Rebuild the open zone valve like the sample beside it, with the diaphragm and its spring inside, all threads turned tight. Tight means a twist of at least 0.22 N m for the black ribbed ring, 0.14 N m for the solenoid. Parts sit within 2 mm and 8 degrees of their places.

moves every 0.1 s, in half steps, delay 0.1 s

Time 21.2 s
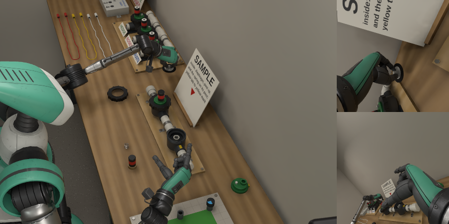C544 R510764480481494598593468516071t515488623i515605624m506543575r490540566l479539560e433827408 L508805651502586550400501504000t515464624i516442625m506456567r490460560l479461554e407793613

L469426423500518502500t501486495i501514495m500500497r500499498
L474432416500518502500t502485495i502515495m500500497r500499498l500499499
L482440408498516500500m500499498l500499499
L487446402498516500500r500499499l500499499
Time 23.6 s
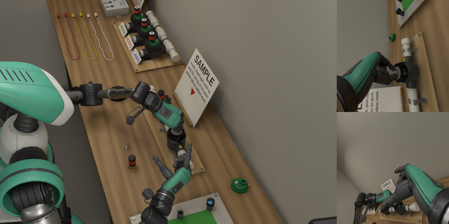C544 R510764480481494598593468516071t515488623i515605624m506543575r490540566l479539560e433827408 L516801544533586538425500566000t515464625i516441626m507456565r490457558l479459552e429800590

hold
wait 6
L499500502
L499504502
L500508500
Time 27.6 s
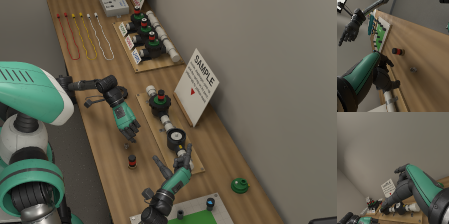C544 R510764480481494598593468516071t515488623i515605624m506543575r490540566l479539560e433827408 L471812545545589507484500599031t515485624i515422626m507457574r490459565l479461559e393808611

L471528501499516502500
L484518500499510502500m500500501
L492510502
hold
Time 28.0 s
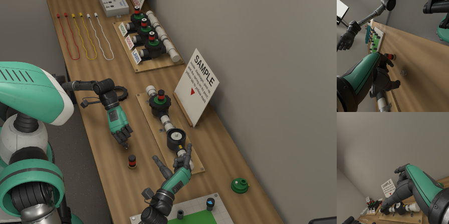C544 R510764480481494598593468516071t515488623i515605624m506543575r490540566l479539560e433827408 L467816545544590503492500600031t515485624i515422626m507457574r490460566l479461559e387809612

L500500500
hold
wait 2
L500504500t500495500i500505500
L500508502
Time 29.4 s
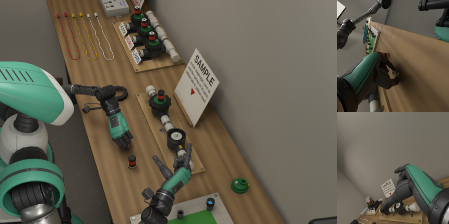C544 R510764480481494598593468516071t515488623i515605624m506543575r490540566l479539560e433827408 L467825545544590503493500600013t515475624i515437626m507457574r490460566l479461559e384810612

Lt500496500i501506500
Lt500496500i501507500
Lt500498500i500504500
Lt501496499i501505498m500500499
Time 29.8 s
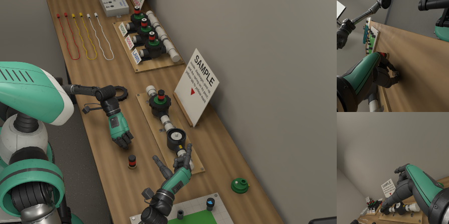C544 R510764480481494598593468516071t515488623i515605624m506543575r490540566l479539560e433827408 L467825545544590503493500600008t515473625i516442627m507457574r490460566l479461559e384810612

L500496500t501491498i502509496m500500497r500500498l500500498
L500490500t501488497i502512495r500500497l501500497
L502476500i502511496m500500497r500500497
L508462500t501487497m500500497r500500497l501499497
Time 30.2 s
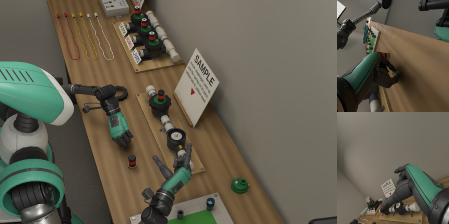C544 R510764480481494598593468516071t515488623i515605624m506543575r490540566l479539560e433827408 L468822545544590503493500600007t515472624i516444625m507456571r490460563l479461557e385810612

L522446499m500500497r500500497
L539436499i501511496m500500497l500500498
L560434500m500500497r500500497l500500498
L578438500
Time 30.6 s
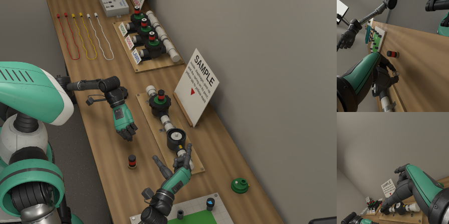C544 R510764480481494598593468516071t515488623i515605624m506543575r490540566l479539560e433827408 L475810545544590503493500600007t515471624i516444625m507456568r490460560l479460554e398808610

L594450498m500500497r500499497l500499498
L604462498
L609474499m500500497
L607484499m500499498r500499499l500499499
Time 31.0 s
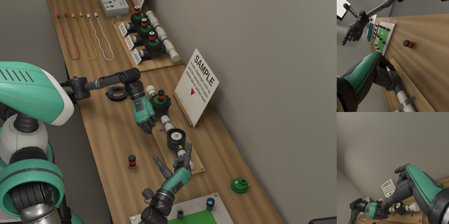C544 R510764480481494598593468516071t515488623i515605624m506543575r490540566l479539560e433827408 L497801545543590503493500600007t515471624i516444625m507456564r490459557l478459552e418803601

L596494497
L582498499
L558502501t502488497r499499499
L535504502
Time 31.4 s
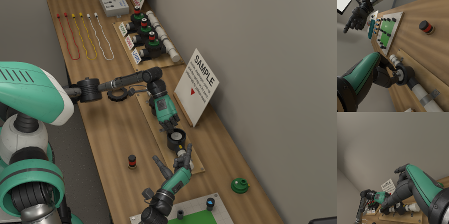C544 R510764480481494598593468516071t515488623i515605624m506543575r490540566l479539560e433827408 L514801544543590503493500600007t515471624i516444625m507455563r490458556l478458551e428797593

L517504502
hold
hold
hold
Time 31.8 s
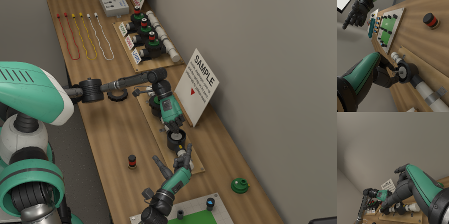C544 R510764480481494598593468516071t515488623i515605624m506543575r490540566l479539560e433827408 L516801544544590503493500600007t515471624i516444625m507455563r490458556l478458551e429797592

L500500498
L500500498501500498500
L499502496501500496500
L499504496501500496500
L499506496499500496500
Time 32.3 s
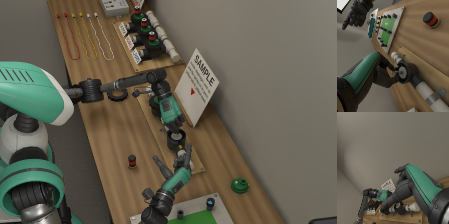C544 R510764480481494598593468516071t515488623i515605624m506543575r490540566l479539560e433827408 L516802544545589504493499600007t515471624i516444625m507455563r490458556l478458551e429798593

L499510496499500496500
L500514498
L500516500
L500514500
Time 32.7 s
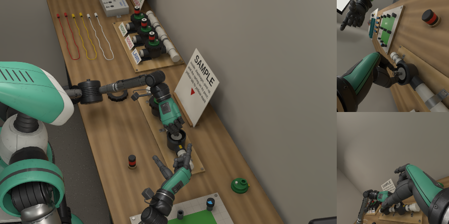C544 R510764480481494598593468516071t515488623i515605624m506543575r490540566l479539560e433827408 L516804543547588503493500600007t515471624i516444625m507455563r490458556l478458551e428800593

L500514500
L498510500
L498506500
hold
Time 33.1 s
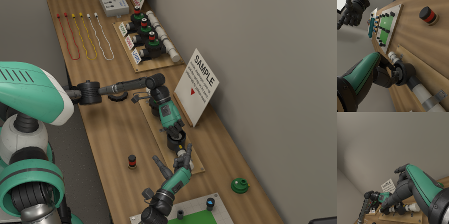C544 R510764480481494598593468516071t515488623i515605624m506543575r490540566l479539560e433827408 L516807543547588503493500600007t515471624i516444625m507455563r490458556l478458551e427801593

hold
hold
Lt501494499i501505499
Lt501500500i500501500
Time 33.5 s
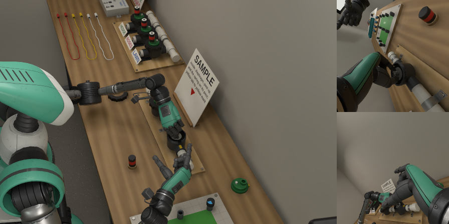C544 R510764480481494598593468516071t515488623i515605624m506543575r490540566l479539560e433827408 L516807543547588503493500600007t515472624i516443626m507455563r490458556l478458551e427801593

Lt500501500i500499500
L500498500t500502500i500499499
L500494500t500502500i500498500
L500488500t500503500i500497500
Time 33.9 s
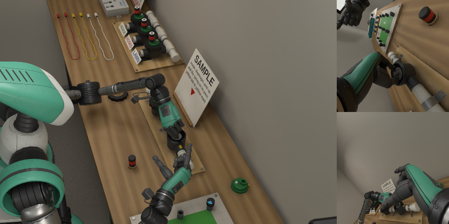C544 R510764480481494598593468516071t515488623i515605624m506543575r490540566l479539560e433827408 L516806543547588503493500600011t516474625i516441625m507455563r490458556l478458551e427801593

L499472502t500507500i499488500m500500502r500500503l501502502
L495456505500502502500t500512500i499484500m500501507r500501504l501503503
L489440513501504506500t499515500i499481500m499500505r500502507l500502505
L483428523500504508500t500517500i500482500m499500506
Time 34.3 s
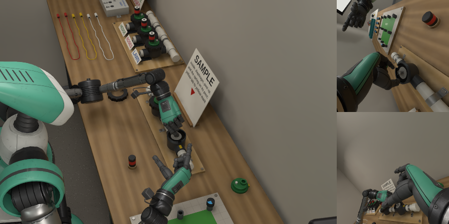C544 R510764480481494598593468516071t515488623i515605624m506543575r490540566l479539560e433827408 L515798545546589503495499600030t515486625i515425626m507456569r490459560l478461554e429796593

L472422538500504510500t500517500i500482500m500501505r500500504l500500502
L461424553501506512500t500517500i500483500r500500502l501500502
L450436566499506513500i500488499r500500502
L442452574499506513500t500504500m500500501r500500502l501500502
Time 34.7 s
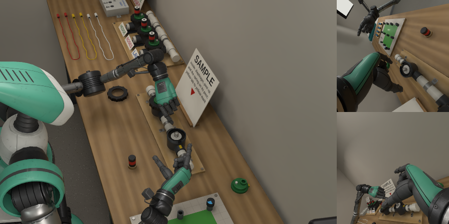C544 R510764480481494598593468516071t515488623i515605624m506543575r490540566l479539560e433827408 L507783555539592501499499600062t515506624i515403626m507457573r490460565l479461558e430788597

L438470583501506512500t500499500i500498500e467480543
L434482586501506514500l500500502e451472555
L433494588499506515500l500500501e439468562
L431502589499506515500e432470558
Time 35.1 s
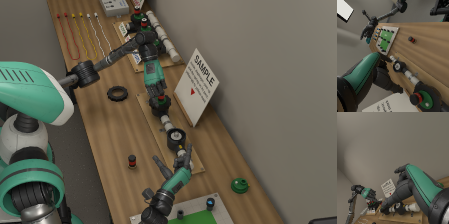C544 R510764480481494598593468516071t515488623i515605624m506543575r490540566l479539560e433827408 L493778573530595500503499600062t515505625i515401626m506457574r490459566l479461560e420783608

L430514587501506514500e432480549
L432520584501508514500e430478544
L436532583501508514500e435488536
L438536583501506514500e435490530
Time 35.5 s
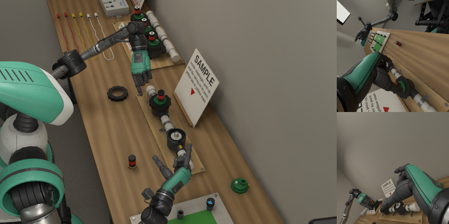C544 R510764480481494598593468516071t515488623i515605624m506543575r490540566l479539560e433827408 L479782591521598499508499600062t515505625i515401626m506457574r490459566l479461560e405779617

L439546580501506514500e438492525
L439548579501506512500
L442558574501506512500
L447564568501506514500
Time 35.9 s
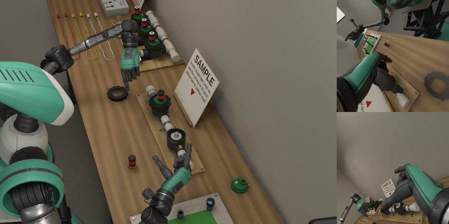C544 R510764480481494598593468516071t515488623i515605624m506543575r490540566l479539560e433827408 L465793608513599499513500599062t515505625i515401626m506457574r490459566l479461560e392779622

L451572563503506514500
L456574558503506512500
L464570546503506512500
L472560536502506510500
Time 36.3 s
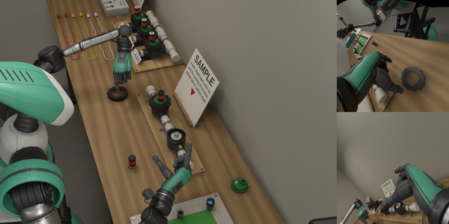C544 R510764480481494598593468516071t515488623i515605624m506543575r490540566l479539560e433827408 L456809620503600500517500599062t515505625i515401626m506457574r490459566l479461560e386781623

L481544523501504506500
L489526515501502504500
L495512505
hold
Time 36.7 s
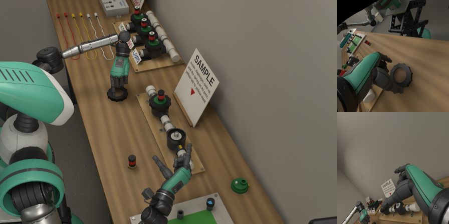C544 R510764480481494598593468516071t515488623i515605624m506543575r490540566l479539560e433827408 L453816624500600500519500598062t515505625i515401626m506457574r490459566l479461560e384782623

hold
L500498500
hold
R498496500502498501500
R496488501507496504500
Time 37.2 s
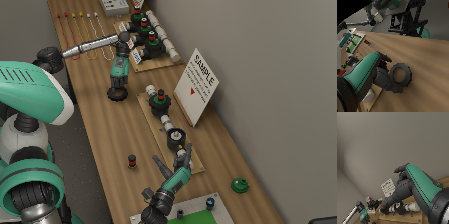C544 R510764480481493598593468516071t515488623i515605624m506543575r490540566l479539560e434827408 L453816623500600500519500598062t515505625i515401626m506457574r490459566l479461560e384782623

R493478504512492507500e503494497
R487466505517488512500e506490492
R484454504525484519500e511490493
R482446504531478525500e513490495
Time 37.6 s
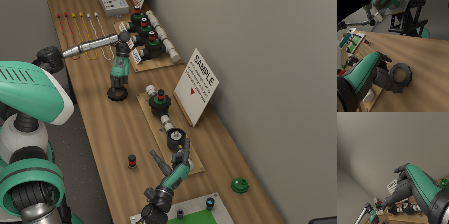C544 R507755481473475593595476521071t515488623i515605624m506543575r490540566l479539560e435826407 L453816623500600500519500598062t515505625i515401626m506457574r490459566l479461560e384782623

R482436502534474531500e517486494
R481430498538468536500e519484493
R485428495541462544500e519482493
R490426494545458551500e520480491
